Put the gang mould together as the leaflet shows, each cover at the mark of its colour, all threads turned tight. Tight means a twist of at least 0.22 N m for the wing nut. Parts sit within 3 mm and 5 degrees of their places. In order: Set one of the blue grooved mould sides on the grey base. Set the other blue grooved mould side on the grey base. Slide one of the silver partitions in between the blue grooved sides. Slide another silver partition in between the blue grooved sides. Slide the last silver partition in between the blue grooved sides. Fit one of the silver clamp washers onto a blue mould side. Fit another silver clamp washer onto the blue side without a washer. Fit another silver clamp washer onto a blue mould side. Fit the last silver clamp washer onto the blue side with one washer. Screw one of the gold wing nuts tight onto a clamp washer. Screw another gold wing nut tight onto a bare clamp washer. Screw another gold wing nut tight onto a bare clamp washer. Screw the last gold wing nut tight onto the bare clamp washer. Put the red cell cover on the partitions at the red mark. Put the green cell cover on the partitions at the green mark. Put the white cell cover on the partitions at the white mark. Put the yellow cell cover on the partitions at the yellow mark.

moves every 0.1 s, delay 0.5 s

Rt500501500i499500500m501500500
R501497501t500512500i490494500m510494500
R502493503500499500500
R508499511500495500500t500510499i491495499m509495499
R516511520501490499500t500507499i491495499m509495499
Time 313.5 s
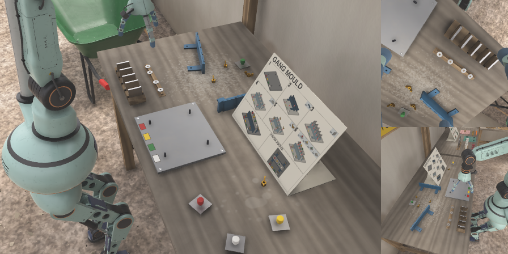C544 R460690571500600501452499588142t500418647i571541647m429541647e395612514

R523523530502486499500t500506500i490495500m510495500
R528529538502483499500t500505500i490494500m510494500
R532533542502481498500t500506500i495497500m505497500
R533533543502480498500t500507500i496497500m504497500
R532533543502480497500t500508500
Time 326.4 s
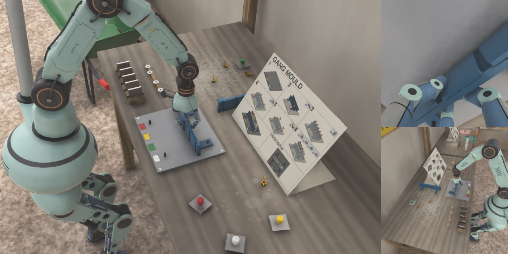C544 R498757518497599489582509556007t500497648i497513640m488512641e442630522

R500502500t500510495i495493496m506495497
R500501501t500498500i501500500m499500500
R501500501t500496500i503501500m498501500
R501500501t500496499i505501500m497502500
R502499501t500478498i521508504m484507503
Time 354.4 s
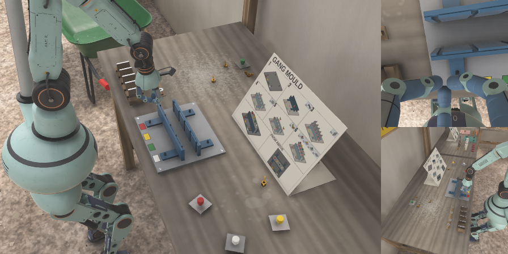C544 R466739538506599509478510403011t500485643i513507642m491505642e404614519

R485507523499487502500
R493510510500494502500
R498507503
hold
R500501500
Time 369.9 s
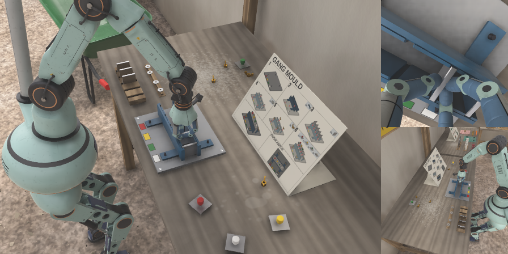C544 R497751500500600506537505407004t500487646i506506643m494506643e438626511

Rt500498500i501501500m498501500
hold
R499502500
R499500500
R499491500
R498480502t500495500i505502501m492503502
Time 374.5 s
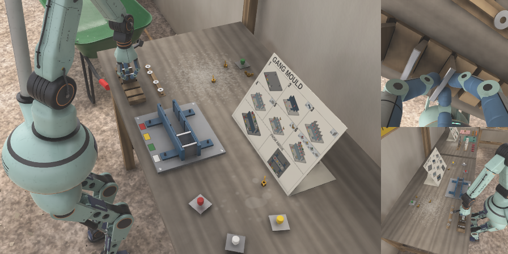C544 R438753591500600500536500407011t500485647i511507647m489507647e414621543

Rt500512494i488492490m514492492
Rt500516491i484489486m519489488
Rt500515492i485489488m516491490
hold
hold
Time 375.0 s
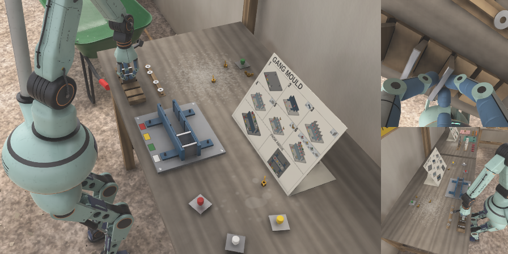C544 R438753591500600500536500407010t500483647i506505647m488507646e414621543

R500487500
R501475499
R506468491
R514467480
R524475466501500500500
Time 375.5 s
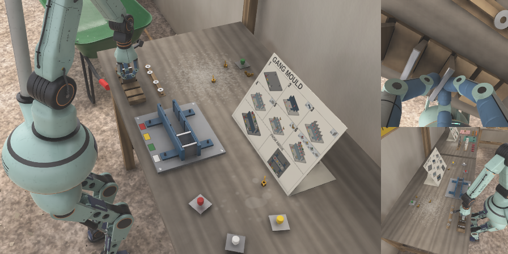C544 R438753591500600500536500407003t500485646i504504645m493504644e414621543

R531486455
R534492452501500500500
R535493451
R536493450500500500500
R536493449500500500500
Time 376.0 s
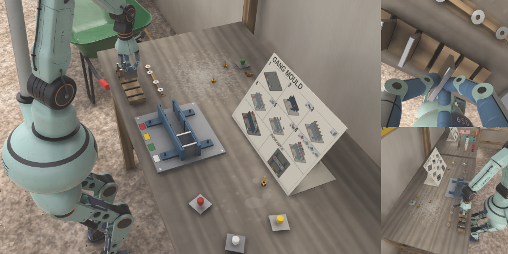C544 R442739585500600501536501407003t500485646i504504645m493504644e409617532

R535493450500499500500
R536492450500499499500
R536493450500500499500
R536493451500500500500
R536493450500500500500
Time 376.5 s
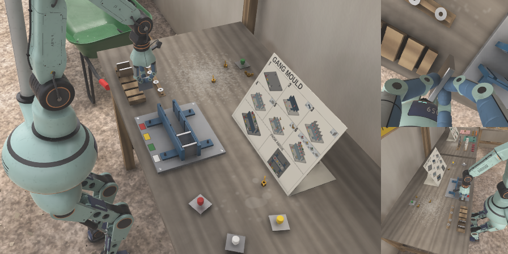C544 R461734558499600503536503407003t500485646i504504645m493504644e405614522

R535494452
R529499460500500500500
R522506469
R513513483
R504517494
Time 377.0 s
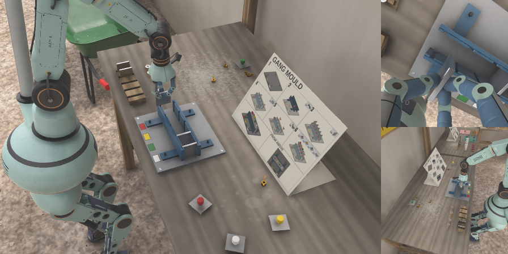C544 R480730530499600506537505407003t500485646i504504645m493504644e410615520

R500512499500500499500
hold
hold
hold
R501503501499500501500
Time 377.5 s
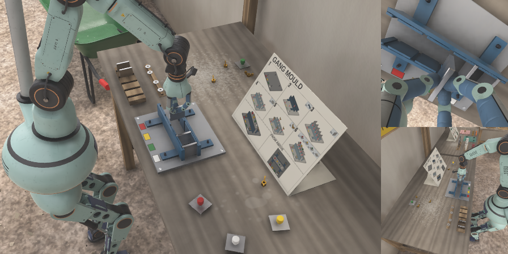C544 R492733513499600506537506407003t500485646i504504645m493504644e422618517

R502506501499500502500
R501507501
R500507500
R500508500
R500510500
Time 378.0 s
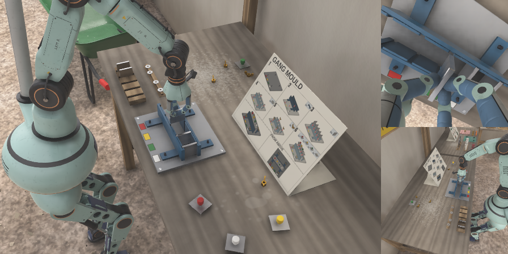C544 R492735513500600506537506407003t500485646i504504645m493504644e423619516

R500515500
R500520501
R500519501
R500516500
R499512500
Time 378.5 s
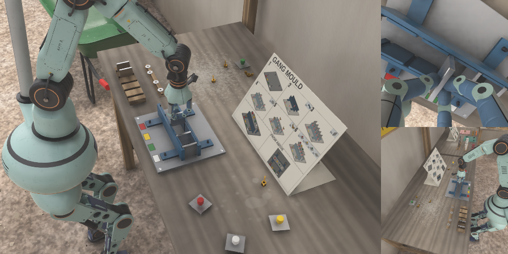C544 R492740514498600505537506407003t500485646i504504645m493504644e427621516

R499509500
R500504500
hold
hold
R500501500t500511495i489492492m511493493
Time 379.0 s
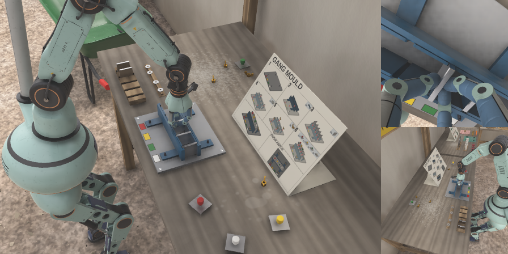C544 R493749514498600505536506407003t500485646i504504645m493504644e433624516

R500502500t500504499i496497498m504498498
Rt500499500i501501500m499501500
Rt500498500i502501500m498501500
hold
hold
R499489500t500500499
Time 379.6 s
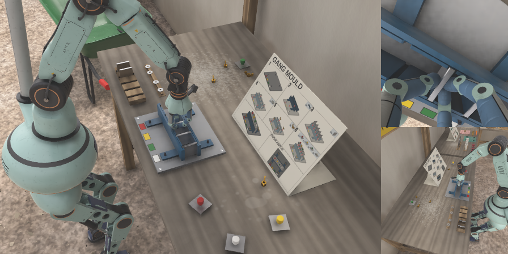C544 R493751514498600505537506407003t500485646i504504645m493504644e435625516

R498477503t500495499i508504500m493503500
R489471515t500493500i514506500m490505501
R479474529t500496501i512506501m491505502
R472484541i508503502
R466495549499500500500m497502501
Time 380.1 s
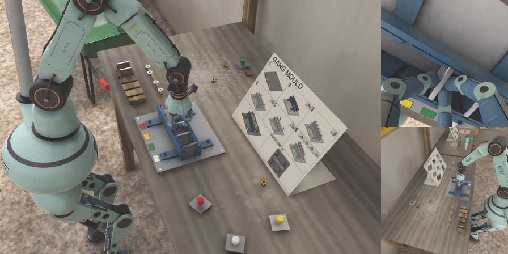C544 R492751514498600505537506407008t500483647i506506645m491506644e435625516

R464500551
R464501552499499500500t500499500
R464501552
R463501553500500500500
R464501552
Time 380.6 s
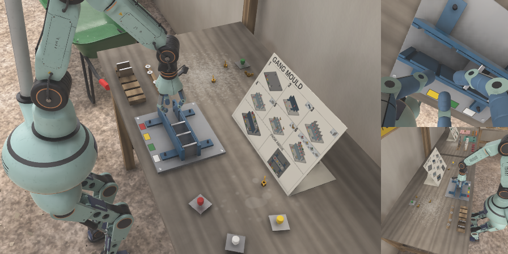C544 R482739528499600505537505407028t500477647i519511646m481511646e420618520

R464501552500500500500
R464501552
R463501554500500500500
R464501554
R465501552500500501500
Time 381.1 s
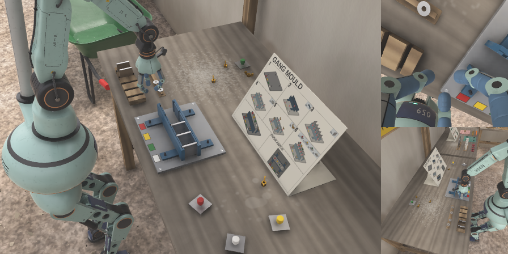C544 R462739557500600502537502407030t500477647i520511647m480511646e410615523

R468501547500500501500
R473502539500500500500
R483507525
R492511513
R498508504
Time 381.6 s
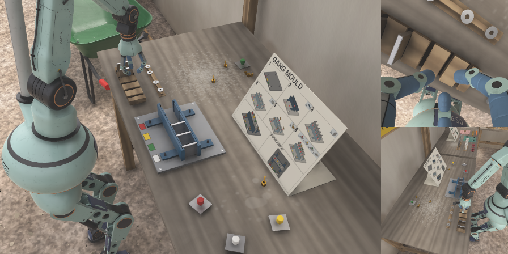C544 R442739586500600500537500407030t500477647i520511647m480512646e409616531

hold
hold
hold
R502510503500501500500
R504521504t500505500i495497500m504498500
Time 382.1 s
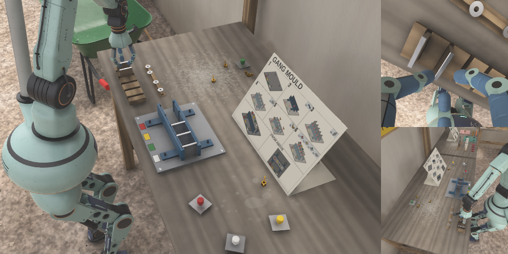C544 R432742601500600500537499407030t500477647i520511647m480512646e410620541

R503524503500501500500
R501520501t500505500i495497500m504498500
R499512500t500504500m504497500
Rt500504498i494497497m505497498
R500500500t500509496i488493494m511493495
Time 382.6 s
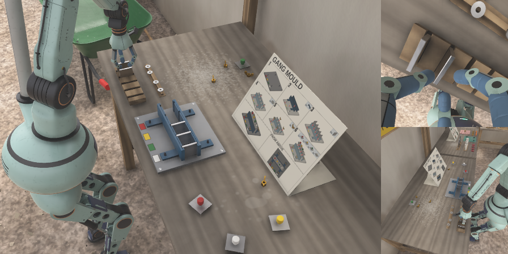C544 R433746602500600500536500407030t500477647i519511647m480511646e411621543

Rt500509496i488493494m511494494
Rt500513494i487491492m513492492
Rt500513493i488491492m511492492
Rt500514493m510492493
hold
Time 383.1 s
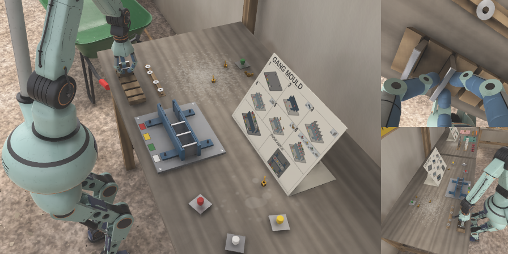C544 R433753602500600500536500407013t500485646i512507646m487507646e414624549

Ri490491493m511492493
hold
R500498500
R500488500
R501478499
R508477489
R516480478
R525485466501500501500
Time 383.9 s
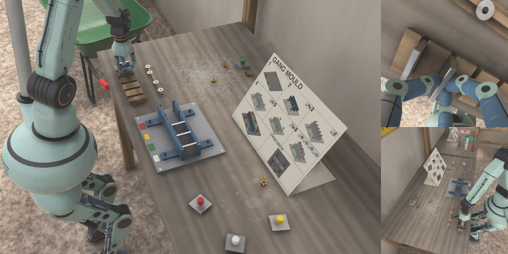C544 R433753602500600500536500407004t500487645i505506643m493506643e414624549

R532488457
R534489452
R534489451500500500500
R534490452501500500500
R535490452
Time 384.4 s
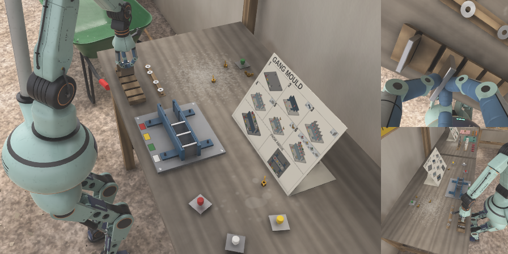C544 R437743597500600500536500407004t500487645i505506643m494506643e411620540

R535489452500499500500
R536489452500499500500
R535490453500500500500
R535490452500500500500
R536489453500500500500
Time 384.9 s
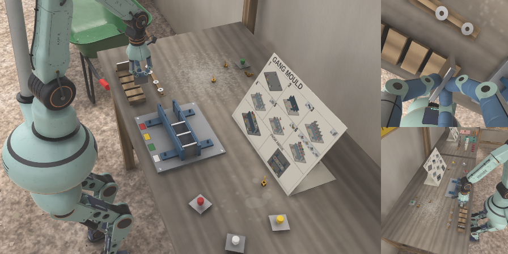C544 R455737572499600503536503407004t500487645i505506643m494506643e409616526

R534491455500500500500
R528497462500500500500
R521504472
R512511485
R504516495
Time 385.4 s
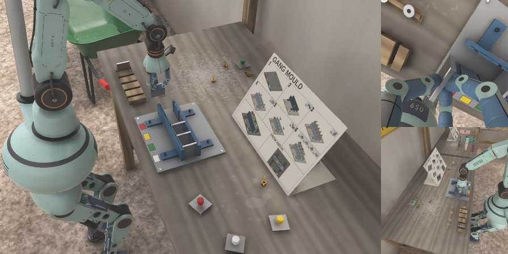C544 R474732545498600505537506407004t500487645i505506643m494506643e410615521

R500511499
R499503500500500500500
hold
hold
R500504502500500499500
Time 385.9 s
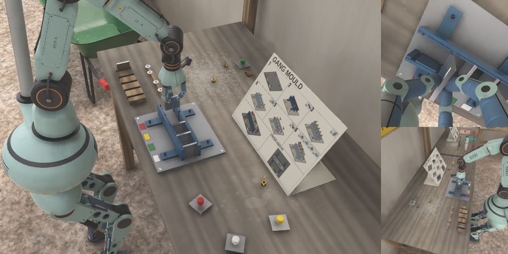C544 R487732527498600506537507407004t500487645i505506643m494506643e419618519

R499509503
R499509502
R500509500
R500514500
R500520500i489491492
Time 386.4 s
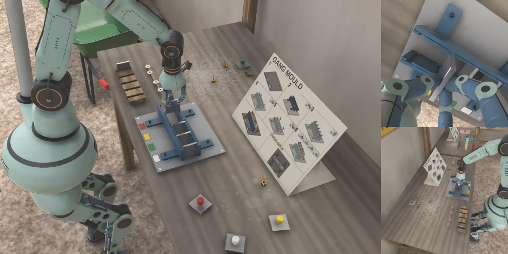C544 R487735527498600506537506407004t500487645i505506643m494506643e420618520

R500522500
R500521500
R499516501
R499510501
hold
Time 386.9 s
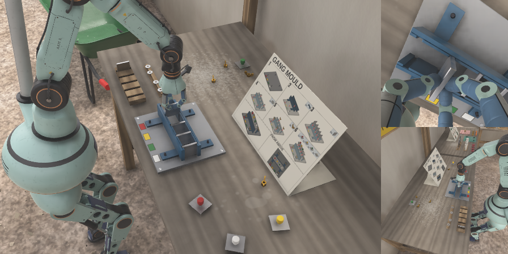C544 R487741528498600506537506407004t500487645i505506643m494506643e424620520

R500501500
R500500500
hold
Rt500510495i492493494m508494494
R500501500t500503498i497498498m503498498
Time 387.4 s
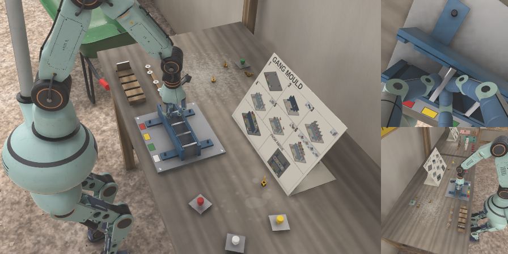C544 R487751528498600506537506407004t500487645i505506643m494506643e430623521

Rt500499500i501501500m499501500
Rt500498500i502501500m498501500
hold
Ri501500500m499500500
hold
R500500500
R500489500
R498477503t500494500i508504501m493503501
R490472514i511504502m491504502
R480474527499500500500m491504502
R472484539t500497501i507502502m494502502
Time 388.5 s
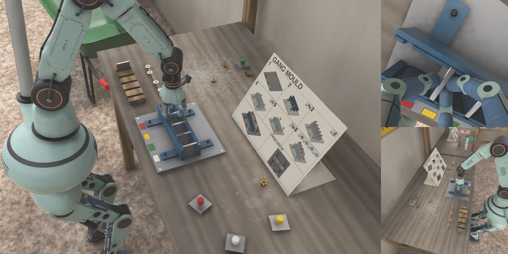C544 R487751528499600506537506407008t500484646i506507643m492507643e430623521

R467495547499500500500
R464500551499500500500m498500501
R464501551
R464501551500500500500
R463501552
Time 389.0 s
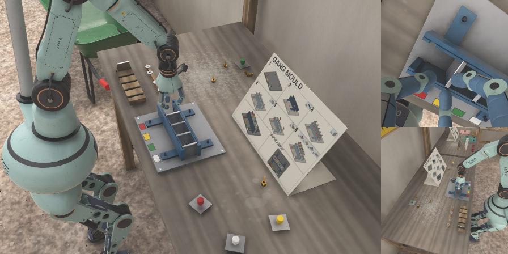C544 R483740534499600505537505407024t500479646i516511645m484510645e420618521

R463501552500500500500
R465501551
R464501552500499501500
R464502551500499501500
R464502552500500500500
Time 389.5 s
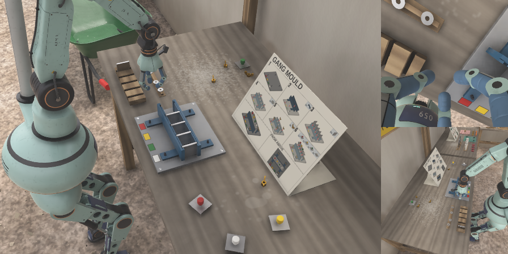C544 R464739561500600503537503407029t500477647i519512646m481511646e411616525

R466501551500500500500
R469501545
R474502537500500501500
R484507524
R493511511
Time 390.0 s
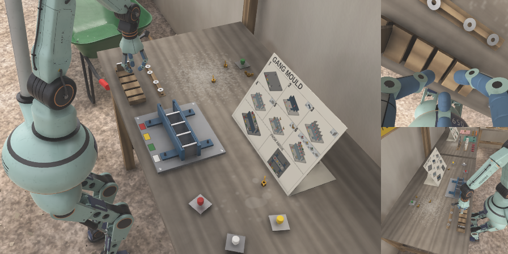C544 R443739590500600501537501407029t500477647i519512646m481511646e410618534

R498508504
hold
hold
hold
R502511502500501500500
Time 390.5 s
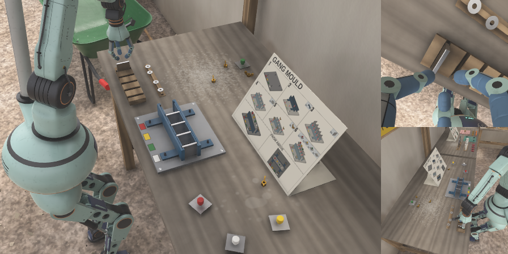C544 R428740611500600500537500407029t500477647i519512646m481511646e410622547

R503521504t500505500i496497500m504498500
R503524503500501500500
R501521501t500505500i496497500m504498500
R500511500t500501500i499499500m501499500
R500503500t500505498i494496497m506496497
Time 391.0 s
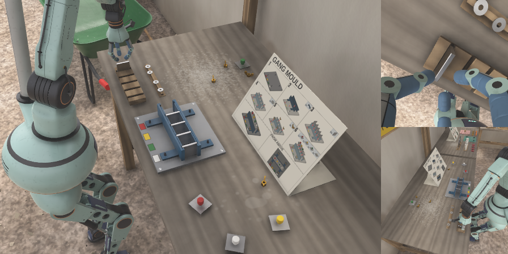C544 R428743612500600500537500407029t500477647i519512646m481511646e410623549

Rt500510496i488493494m512493494
Rt500501500i499499500m501499500
R500500500t500504499i497498499m503498499
Rt500510495i493494496m507494496
Rt500513493i488491492m512491492
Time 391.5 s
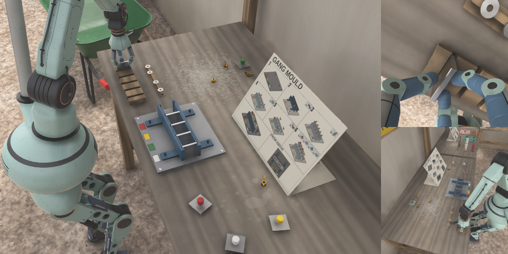C544 R429753614500600500536500407019t500482647i515509646m485509646e413627555

Rm510491493
Rt500513494i489492493m511492493
Ri489492493
hold
hold
